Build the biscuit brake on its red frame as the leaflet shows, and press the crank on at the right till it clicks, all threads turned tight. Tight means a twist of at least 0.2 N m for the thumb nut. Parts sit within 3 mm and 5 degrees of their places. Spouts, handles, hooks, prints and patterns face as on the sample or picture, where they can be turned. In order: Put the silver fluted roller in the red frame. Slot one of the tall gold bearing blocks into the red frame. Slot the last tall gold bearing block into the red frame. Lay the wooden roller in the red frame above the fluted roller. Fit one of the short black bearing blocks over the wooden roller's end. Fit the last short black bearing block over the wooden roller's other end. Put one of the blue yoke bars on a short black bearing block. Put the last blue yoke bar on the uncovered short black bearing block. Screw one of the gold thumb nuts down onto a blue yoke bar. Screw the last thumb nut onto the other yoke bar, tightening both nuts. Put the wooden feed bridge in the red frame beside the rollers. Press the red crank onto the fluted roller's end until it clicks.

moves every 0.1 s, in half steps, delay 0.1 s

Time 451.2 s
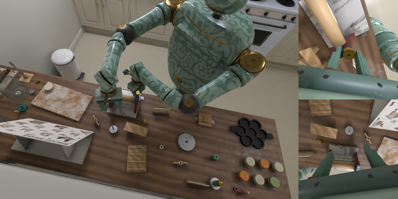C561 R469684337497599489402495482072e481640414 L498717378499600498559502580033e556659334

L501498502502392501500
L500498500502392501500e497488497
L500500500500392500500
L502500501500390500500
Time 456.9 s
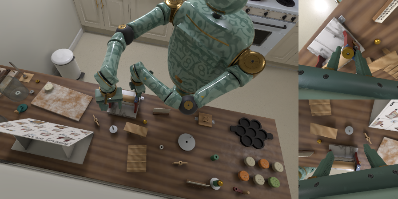C561 R469684337497599489402495482072e481640414 L498717378499600499550500413033e558668337

L502498501500392500500
L502498501500392500500
L501500502502390501500e497492497
L500498500502390501500
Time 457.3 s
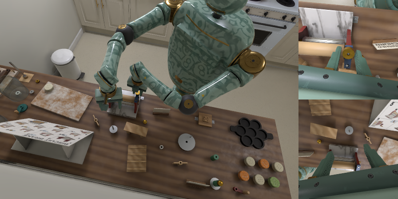C561 R469684337497599489402495482072e481640414 L498717378499600499598500478033e557664336

L500498500500390500500
L502498501500390500500
L501500502502392501500
L502500501502392501500
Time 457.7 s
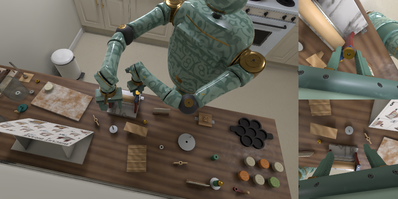C561 R469684337497599489402495482072e481640414 L498717378499600499581502558033e556661334

L501498498500390500500e496488499
L500498500501390498500
L501500502502392501500
L501500502500390500500
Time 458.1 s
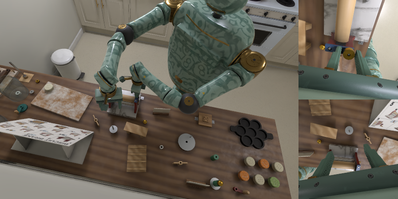C561 R469684337497599489402495482072e481640414 L498717378500600499512501599033e556658334

L502500501500390500500
L500498500500392500500
L502498501502392501500
L502498501502390501500
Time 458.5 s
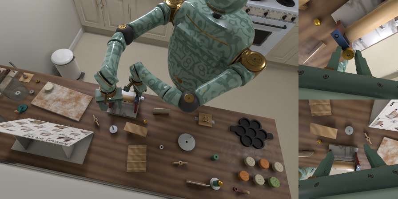C561 R469684337497599489402495482072e481640414 L498717378500600499435501576033e554654333

L502500501500390500500
L500500500500402500481e496488501
L500498500
L500498500500504500500
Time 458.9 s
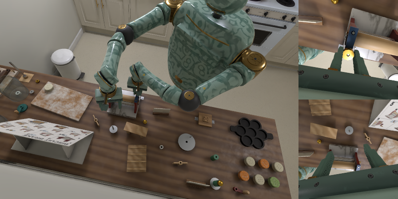C561 R469684337497599489402495483072e481640414 L498717378500600499401500511024e554650333

L500498500500556500500
L500498500500592500500
L500498500500606500500
L500498500500606500500
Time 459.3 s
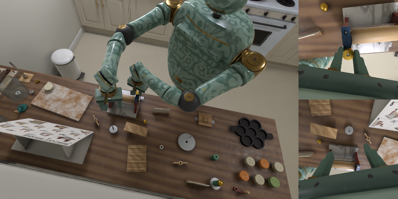C561 R469684337497599489402495483072e481640414 L498717378499600499417500556024e554652333

L500498500500606500500
L500498500500606500500
L500496500500608500500
L501496498500608500500
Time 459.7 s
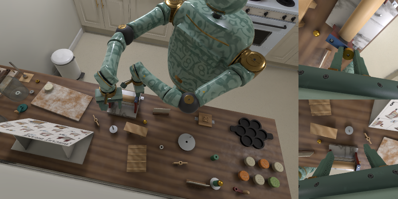C561 R469684337497599489402495483072e481640414 L498717378499600499494501600024e555656333

L501496498500608500500e505522504
L501496498498608499500
L501496498498606499500
L501496498500606500500
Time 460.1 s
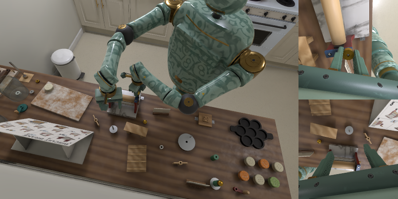C561 R469684337497599489402495483072e481640414 L498717378500600499561501579024e556660334

L501496498500608500500
L501496498498608501500
L499496498498606501500
L499496498499608502500
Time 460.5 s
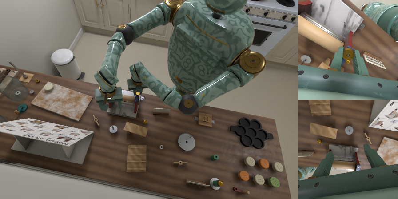C561 R469684337497599489402495483072e481640414 L499717378500600499599500510024e557663335

L499496498499608502500
L499496498498606501500e506516508
L499496498498606501500
L497496497499606502500
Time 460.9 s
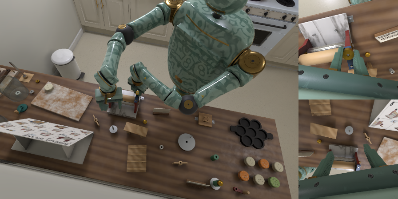C561 R469684337497599489402495482072e481640414 L499717378500600499576500435024e558666336

L497496497499608502500
L497494497499608502500
L497494497499606502500
L496494499499606502500
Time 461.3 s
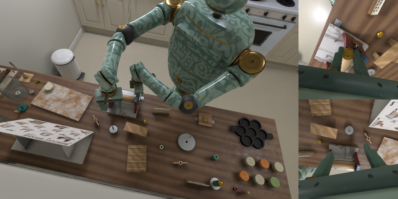C561 R469684337497599489402495482072e481640414 L499717378500600499495499400024e559669338

L496494499499608502500e503514509
L496494499499608502500
L496494499499606502500
L496494499499598502510
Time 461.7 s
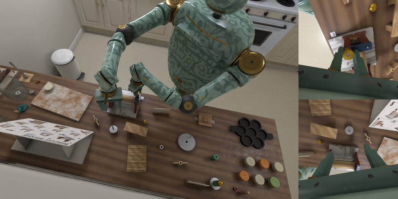C561 R469684337497599489402495482072e481640414 L499717378500600499424500435024e559672340

L496494499499566502509
L498494499499528502500
hold
L501500502
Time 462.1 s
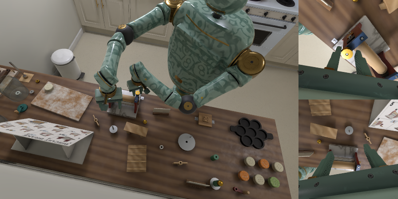C561 R469684337497599489402495482072e481640414 L498717377499600499408499461033e559672340

L501500502500500500500
hold
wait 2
L502498501500454500500
L500498500500410500500
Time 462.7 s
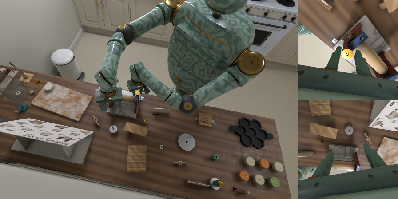C561 R469684337497599489402495482072e481640414 L498717378499600499410499457033e559672340

L500500500502394501500e499494496
L502500501502392501500
L502500501500392500500
L500498500500394500500
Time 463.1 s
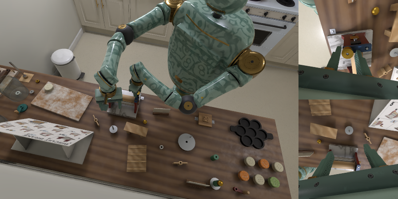C561 R469684337497599489402495482072e481640414 L498717378499600499458499409033e559671339

L500498500500394500500
L502500501500392500500
L502500501500392500500e497494495
L502498501502392501500
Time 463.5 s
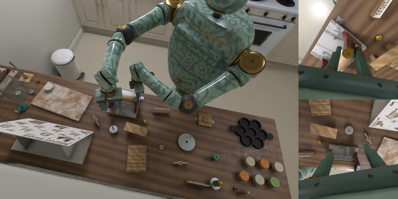C561 R469684337497599489402495482072e481640414 L498717378500600499538499407033e558667337

L502498501502392501500
L500498500500392500500
L499498502500394500500
L501500502500394500500
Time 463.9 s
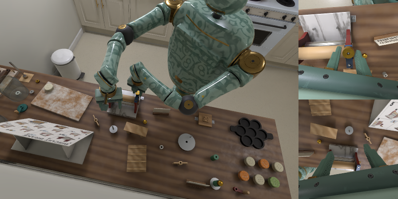C561 R469684337497599489402495483072e481640414 L498717378499600499597500474033e557664335

L502500501500392500500e499490498
L502500501500392500500
L502498501502392501500
L500498500502392501500
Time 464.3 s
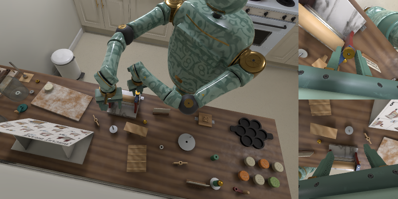C561 R469684337497599489402495482072e481640414 L498717378499600498590501543033e557662335

L500500500500392500500
L502500501500392500500
L502498501502394501500
L500498500502394501500
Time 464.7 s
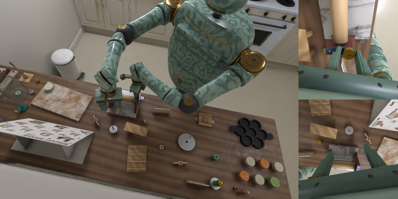C561 R469684337497599489402495482072e481640414 L498717378499600498529502596033e556658334

L500500500500394500500e496488499
L501498502500392500500
L501498502502392501500
L502498501502392501500
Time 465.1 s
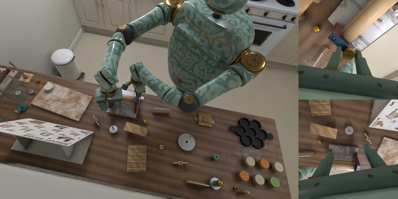C561 R469684337497599489402495483072e481640414 L498717378499600499451501587033e555655333

L502500499500394500500
L500500500500402500500
L499498502500438500500
L502498501500478500500
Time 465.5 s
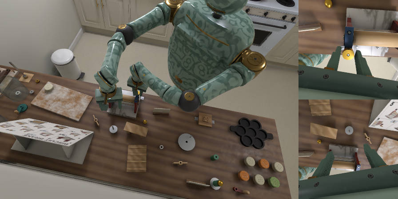C561 R469684337497599489402495482072e481640414 L498717378499600499403500526033e554650333

hold
hold
L499500502500512500481
L499500502500528500500
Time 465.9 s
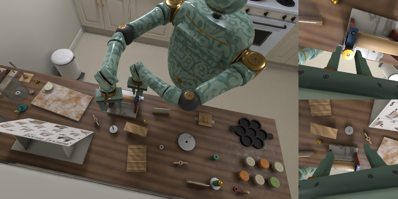C561 R469684337497599489402495482072e481640414 L499717378499600499401500516033e554649333

L499500502500558500500
L500498500500586500500
L502498501500596500500e506524500
L502498501500598500500
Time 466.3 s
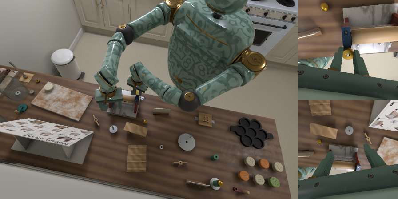C561 R469684337497599489402495482072e481640414 L498717378499600499416500555024e554652333

L502498501500600500500
L502498501500600500500
L502498501500600500500
L502498499498598499500
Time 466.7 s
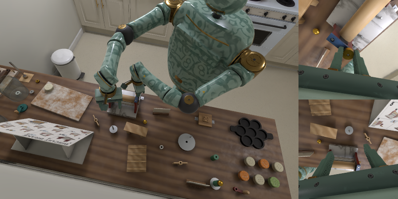C561 R469684337497599489402495483072e481640414 L498717378499600499486501599024e555657333

L502498499498600499500
L502498499498600499500
L501498498498600499500
L501498498498598499500e505518506
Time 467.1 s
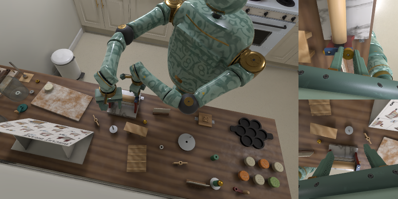C561 R469684337497599489402495483072e481640414 L498717378499600499549501587024e556659334

L501498496498598499500
L501498496498600501500
L501498496498600501500
L499498496498596501500
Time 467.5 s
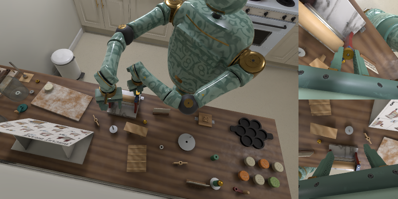C561 R469684337497599489402495483072e481640414 L499717378500600500596500530024e557663335

L499498496498578501500
L499498496498558501500
L499496496499550502500
L497496495499548502500
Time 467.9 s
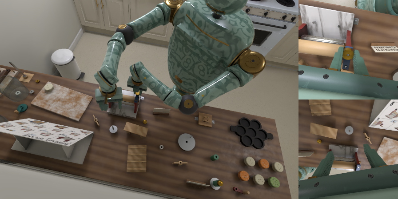C561 R469684337497599489402495483072e481640414 L499717378500600499596500471024e557665336

L497496495498548501500
L500500500500490500500
hold
hold
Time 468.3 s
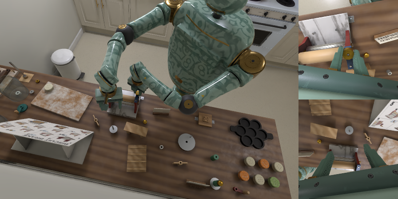C561 R469684337497599489402495482072e481640414 L499717378500600499588500453024e557665336

hold
hold
L502500501500506500500
L502500501500514500500
hold
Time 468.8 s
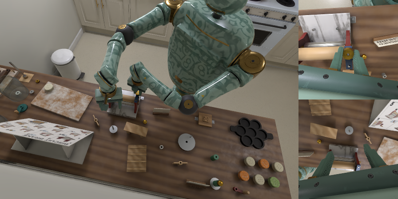C561 R469684337497599489402495482072e481640414 L499717378500600500589500455024e557665336

L502500501500506500500
hold
hold
L502500501500502500512
hold
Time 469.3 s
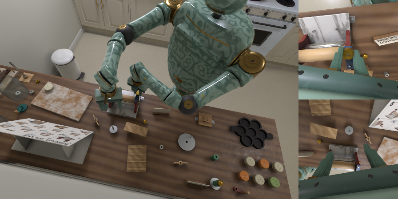C561 R469684337497599489402495482072e481640414 L499717378500600500588500452024e557665336

hold
L500498500
hold
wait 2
R508512500499490502500 L502490501
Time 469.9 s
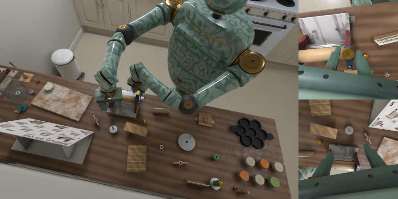C561 R469684337497599489402495482072e481640414 L499717378500600500587500451036e558665336

R517530499499480502500 L504478499
R530554497499464504500 L516460494500492500500
R544574494498448508500 L534446485500484500500
R550584492497440510500 L561456470500476500500
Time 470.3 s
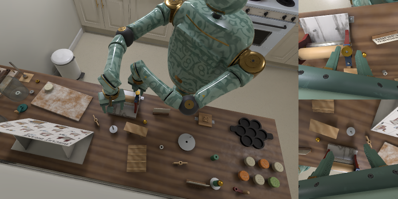C561 R472691337497599488406493467072e481645415 L500712378500600500589500453036e557662333

R555588492499436510500 L585476461501470498500
R557590490499436510500 L597498456501466498500e560494426
R557588490499436510500 L595514456501466498500e566506432
R552584493498438512500 L579526459499472498500e562512448
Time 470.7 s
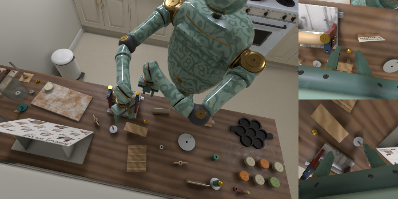C561 R484710335495599485432486428072e485658416 L516706370499600500596501473036e567658318

R545580497497442510500 L562528467499478498500e553516464
R527562500498458508500 L539520481501484498500e535512479
R511542503498474506500 L519512493
R503518503499486502500 L505504497
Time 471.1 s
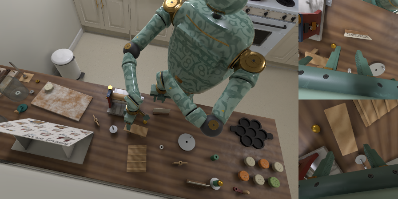C561 R493728334494598481469480407072e490669417 L530712363499600500600501491036e579661310

hold
hold
hold
R505508497500502500500
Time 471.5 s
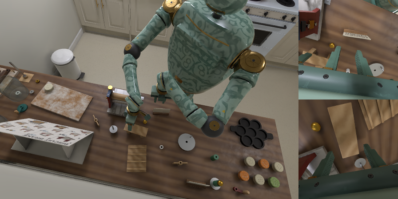C561 R493730334495598481473480406072e490669417 L531712363500600500600500491036e579661309

R508518494
R511532491498504499500
R512542487
R507542490
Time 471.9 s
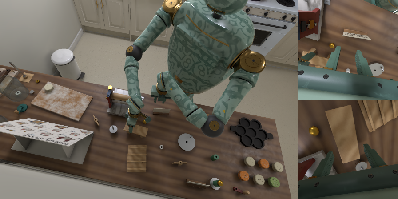C561 R495737332495598480471480406072e494672414 L531712363500600500600500491036e579661310

R502534492
R499526496
R499516498
R498506499
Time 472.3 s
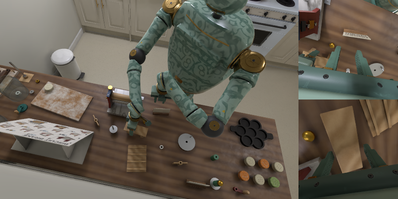C561 R495743331495598480471480407072e497673413 L530712363500600500600500491036e579661310

hold
hold
R500498500499502502460
R500498500499502502460
R502500501500500500460
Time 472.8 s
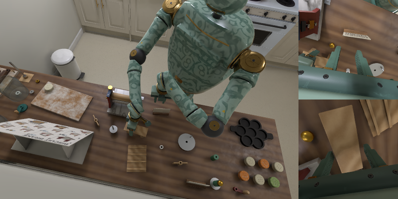C561 R495743331494598480470479407066e498674412 L530712363500600500600500491036e579661310

R502500501500500500490
R502500501500500500490
R502500501500500500490
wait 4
R500490500 L513498491500508500508
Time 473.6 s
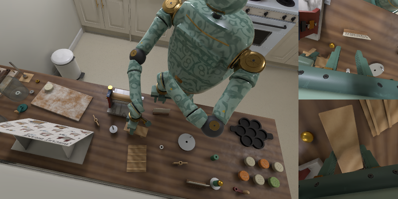C561 R495743331494598480470479407055e498674413 L530712363500600500600500491036e579661310

R500478500 L527496479499518498500
R500458500 L548492460499534498500
R500440506 L565490444501548496500
R499422523501498498500 L576490435501556496500
